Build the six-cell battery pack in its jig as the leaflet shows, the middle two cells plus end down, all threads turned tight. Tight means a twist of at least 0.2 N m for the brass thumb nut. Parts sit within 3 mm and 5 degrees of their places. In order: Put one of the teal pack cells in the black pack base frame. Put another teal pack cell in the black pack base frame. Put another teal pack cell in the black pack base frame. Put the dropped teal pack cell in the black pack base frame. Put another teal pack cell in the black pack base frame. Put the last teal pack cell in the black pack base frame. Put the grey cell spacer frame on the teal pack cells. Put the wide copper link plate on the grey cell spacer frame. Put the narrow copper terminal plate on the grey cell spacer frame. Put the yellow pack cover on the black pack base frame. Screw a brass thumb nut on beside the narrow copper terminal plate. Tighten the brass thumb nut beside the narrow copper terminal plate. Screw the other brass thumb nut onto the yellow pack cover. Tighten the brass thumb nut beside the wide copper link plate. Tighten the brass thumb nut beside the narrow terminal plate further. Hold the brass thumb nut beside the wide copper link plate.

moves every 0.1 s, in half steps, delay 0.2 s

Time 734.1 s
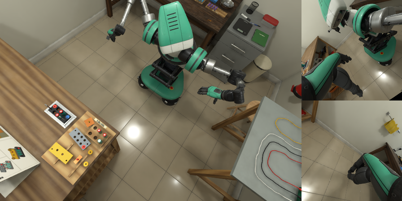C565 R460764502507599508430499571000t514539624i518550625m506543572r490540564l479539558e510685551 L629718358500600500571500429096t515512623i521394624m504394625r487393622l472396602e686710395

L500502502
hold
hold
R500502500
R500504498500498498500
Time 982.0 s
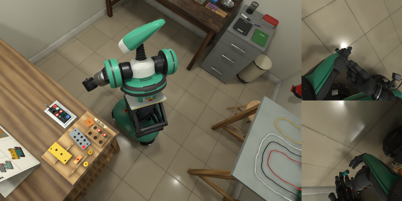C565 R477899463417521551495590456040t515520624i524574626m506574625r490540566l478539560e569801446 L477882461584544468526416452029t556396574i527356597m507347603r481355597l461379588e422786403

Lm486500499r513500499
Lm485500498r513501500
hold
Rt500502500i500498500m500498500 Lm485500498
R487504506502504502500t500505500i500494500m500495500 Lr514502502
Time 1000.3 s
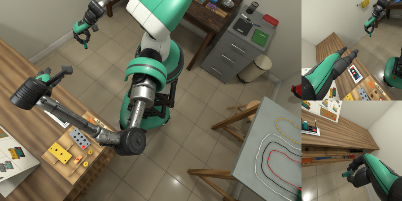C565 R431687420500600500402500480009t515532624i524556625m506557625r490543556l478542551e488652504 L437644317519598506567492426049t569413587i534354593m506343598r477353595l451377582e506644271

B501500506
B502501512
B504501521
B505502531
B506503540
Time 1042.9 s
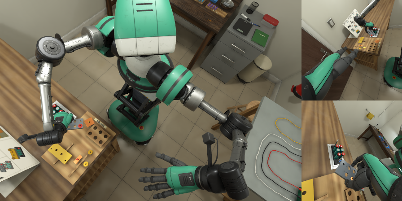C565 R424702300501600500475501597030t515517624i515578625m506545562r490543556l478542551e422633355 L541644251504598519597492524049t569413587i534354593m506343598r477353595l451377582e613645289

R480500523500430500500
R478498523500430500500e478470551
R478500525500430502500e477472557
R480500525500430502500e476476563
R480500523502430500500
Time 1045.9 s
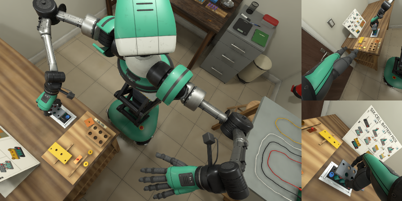C565 R405711321495600505442501419030t515517624i515578625m506545562r490543556l478542551e401643420 L541644251504598519597492524049t569413587i534354593m506343598r477353595l451377582e613645289

R500524502
R500522502
R500514500
hold
hold
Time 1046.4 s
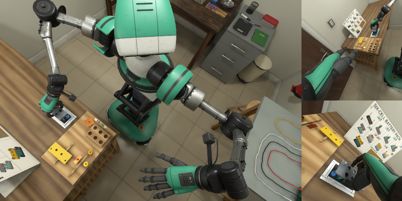C565 R405716321495600505442501419030t515517624i515578625m506545562r490543556l478542551e400645419 L541644251504598519597492524049t569413587i534354593m506343598r477353595l451377582e613644289

Rt501518497i502482497
Rt500506499i500494499
Rt500499500i500501500
Rt500499500i500501500
Rt500498500i500502500
Rt500498500i500502500
Rt500495500i500505500m500499502r500499501l500499501
Rm500499506r500499502l500500503
Rt500497500i500502500m500499508r500498506l500499504
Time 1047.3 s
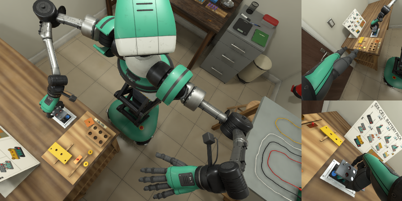C565 R405717321495600505442501419035t515513624i515582625m506545563r490543556l478542551e400645419 L541644251504598519597492524049t569413587i534354593m506343598r477353595l451377582e613644289

Rm500499507r500499504l501497504
R500498500m500500506r500499507l501498505
R500486500r500499505
R500470500
R500452500m500500501l500500502
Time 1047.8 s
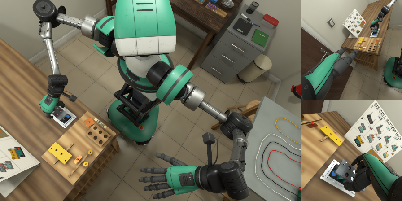C565 R405717321495600505442501419039t515509624i515584625m506543572r490541563l479539557e400645419 L541644251504598519597492524049t569413587i534354593m506343598r477353595l451377582e613644289

R500442500
R502448500
R502462500
R500480500
hold
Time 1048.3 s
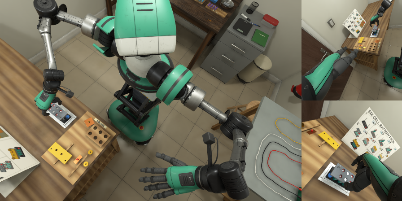C565 R405705321494600504442500419039t515509624i515584625m506543574r490540566l478539560e401643421 L541644251504598519597492524049t569413587i534354593m506343598r477353595l451377582e613644289

hold
hold
R517500497t500505500i500494500
R538500492t500511500i500488500e497488479
R567502484498502498500t500511500i500488500e496480463
R588502480497506495500t500510500i500488500e497474445
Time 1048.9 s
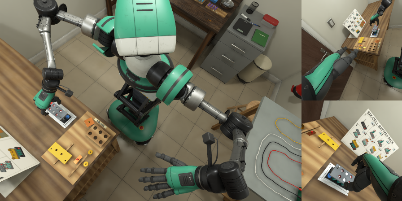C565 R407703321495600505442501419035t515512624i515581625m506543574r490540566l478539560e401641420 L541644251504598519597492524049t569413587i534354593m506343598r477353595l451377582e613644289

R603504476499506496500t500509500i500489500
R607506475499504496500t500509500i500496500
R607520475497504495500t500503500i500496500
R597540479t500504500i500498500
R571564485498502498500t500502499i500496499
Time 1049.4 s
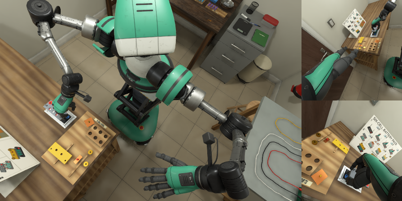C565 R431705315498600503439501421013t515527624i515566625m506543574r490540566l478539560e401635400 L541644250504598519597491524049t569413587i534354593m506343598r477353595l451377582e613645289

R544580489498504498500t501514496i502487496m500500498r500500498l501500498
R519572495t500501500i500499500m500500501r500500501l501500500e500528460
R506552499498500498500t501509498i502492498m500500499r500500499l500500499e501520480
R500526502t499495502i499507502m500500501r500500501l500500501
hold
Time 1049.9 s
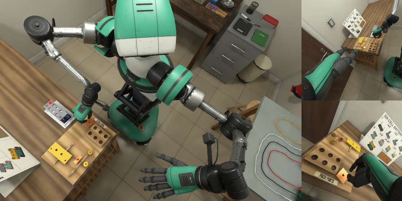C565 R445720312499600502436501423000t516535622i516557623m506543573r490540565l479539559e402640386 L541644250504598519597492524049t569413587i534354593m506343598r477353595l451377582e613645289

hold
hold
R498514500
R498528500
R500532500
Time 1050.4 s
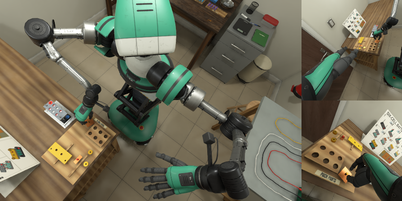C565 R445723312500600501437501423007t515531624i516563625m506543574r490540566l479539560e402642385 L541644251504598519597492524049t569413587i534354593m506343598r477353595l451377582e613645289

R500524500
R500514500
hold
hold
hold
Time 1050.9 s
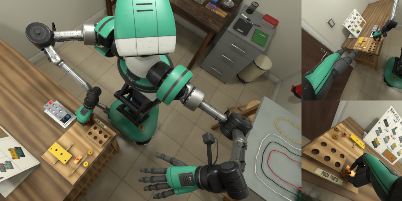C565 R445730312500600501437501423008t515531624i516563625m506543574r490540566l479539560e402645383 L541644251504598519597492524049t569413587i534354593m506343598r477353595l451377582e613645289

Rt500505500i500497500
hold
Rt500505500i500496500
Rt500505500i500496500
Rt500504500i500496500
Rt500505500i500496500
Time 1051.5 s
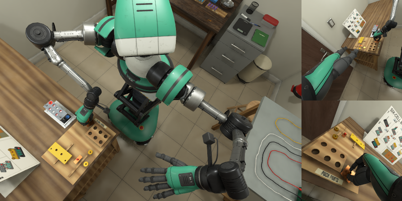C565 R445730312500600501437501422001t515536624i516560625m506543574r490540566l479539560e402645383 L541644251504598519597492524049t569413587i534354593m506343598r477353595l451377582e613645289

Rt500502499i500499499
Rt501506498i501495498m500500499r500500499l500500499
Rt501510496i501491496m500500497r500500497l501500497
Rt502511496i502489496
R500490502t501510496m500500497r500500497
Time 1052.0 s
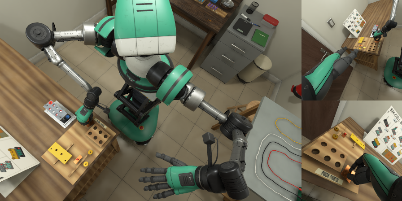C565 R445730312500600501437501423000t515538624i516558625m506543574r490540565l479539559e402645383 L541644251504598519597492524049t569413587i534354593m506343598r477353595l451377582e613645289

R502472502m500500497r500500497l501500497
R500444500m500500497
R498416500500498500500m500500497r500500497
R485400504500492500500m500500497r500500497l500500498
R466398511500484500500
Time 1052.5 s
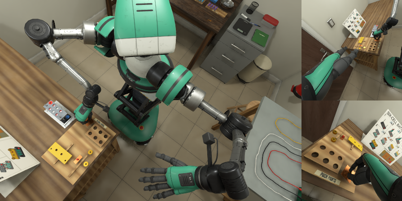C565 R445722313500600501437501422000t515539624i516557625m507544569r491540561l480539555e402642385 L541644251504598519597492524049t569413587i534354593m506343598r477353595l451377582e613645289

R439416517502482500500m500500497r499501498l500501498
R411446522502482500500
R393474525500480500500e499524617
R384492528500474500500m500501498r500501499l500501499e507534610
R388506527500474500500e510538589
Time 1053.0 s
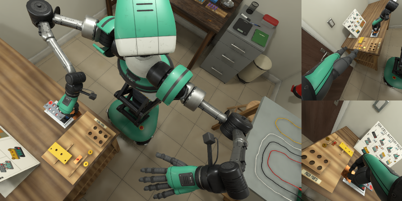C565 R427701317500600501450501413000t515539624i516557625m507544565r490540558l479540552e401638413 L541644251504598519597492524049t569413587i534354593m506343598r477353595l451377582e613645289

R399518526500476502500e512536565
R424530520500482502500t502510497r500501499l500501499
R458538509500488502500
R486532502
R498518502500498500500r499502499
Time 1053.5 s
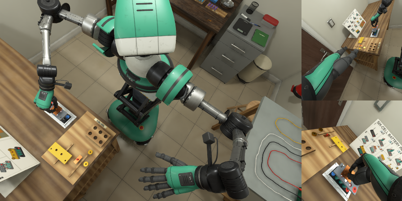C565 R405706322500600501466501406000t515539624i516557625m507545563r490542556l478541551e402645428 L541644251504598519597492524049t569413587i534354593m506343598r477353595l451377582e613644289

hold
hold
hold
R500502500500504502500
R500504500500508502500
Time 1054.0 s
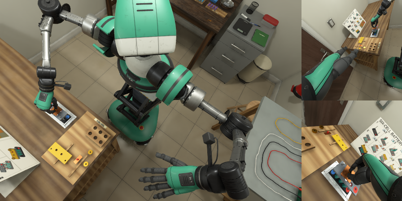C565 R405709322499600501468501405000t515539624i516557625m507545563r489543556l478542551e402646428 L541644251504598519597492524049t569413587i534354593m506343598r477353595l451377582e613644289

R500508500498510502500
R502512500497510504500
R502516502498508502500
R502514500
R500508500
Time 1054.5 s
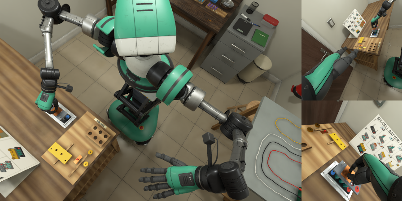C565 R405712322497600500461499408000t515539624i516557625m507545563r489543556l478542551e402647428 L541644251504598519597492524049t569413587i534354593m506343598r477353595l451377582e613644289

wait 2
R500500500t501507498i501492498
Rt500502499i500497499
Rt500499500i500501500
Rt500499500i500502500
Rt500499500i500502500
Rt500498500i499502500
Ri500502500
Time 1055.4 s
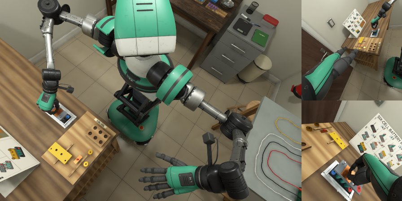C565 R405713322498600499460499408000t515537624i516559625m507545563r489543556l478542551e402647427 L541644251504598519597492524049t569413587i534354593m506343598r477353595l451377582e613644289

Rt500498500i500501500m500500501
R500496500t500497500m500501504r500499502l500499501
R500482500t500497500i499501500m500500505r500498506l501498505
R503464494m500499508r500498504l500498504
R514448474r500498507l501498504
R529444448m499500502l501499505e491460444
R543464422m499500502r500499505l501500504e488452409
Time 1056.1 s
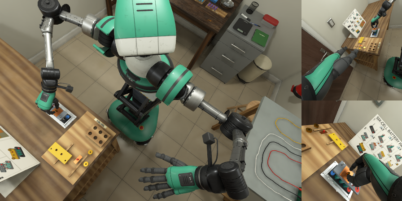C565 R405710321498600499460498408006t514532624i515562625m507545568r490541560l478540555e402647428 L541644251504598519597492524049t569413587i534354593m506343598r477353595l451377582e613644289

R550488405
R553502399502500498500m500499503
R555506399m500500502
R555506399498502498500
R555504399e524492388
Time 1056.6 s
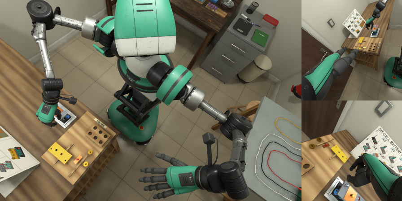C565 R417703299498600501460500408006t515532624i515562625m506543573r490540566l479539559e401636398 L541644250504598519597491524049t569413587i534354593m506343598r477353595l451377582e613645289

R553504399e534492390
R553508399500500500500
R550520403
R546538412
R533564434498502500500
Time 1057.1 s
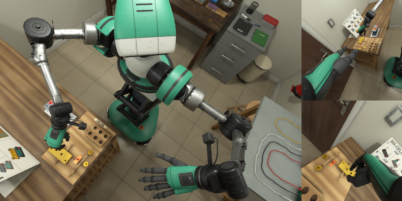C565 R431705273499600502459501409006t515532624i515562625m506544574r490540566l479539559e410636369 L541644251504598519597491524049t569413587i534354593m506343598r477353595l451377582e613645289

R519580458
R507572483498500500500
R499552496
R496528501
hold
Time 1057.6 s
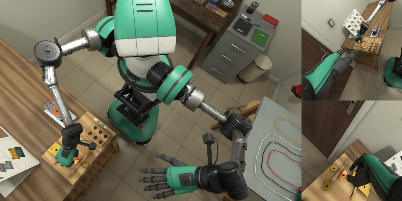C565 R438720261500600502459502409006t515532624i515562625m506544574r490540566l479539559e417644358 L541644250504598519597492524049t569413587i534354593m506343598r477353595l451377582e613645289

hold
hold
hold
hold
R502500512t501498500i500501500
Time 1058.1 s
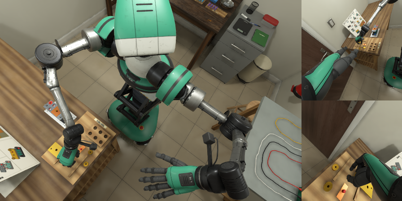C565 R438723261500600501459501409006t515532624i515562625m506544574r490540566l479539559e416646358 L541644251504598519597492524049t569413587i534354593m506343598r477353595l451377582e613645289

R506500527
R507498546
R509498556
R508500550
R506500535
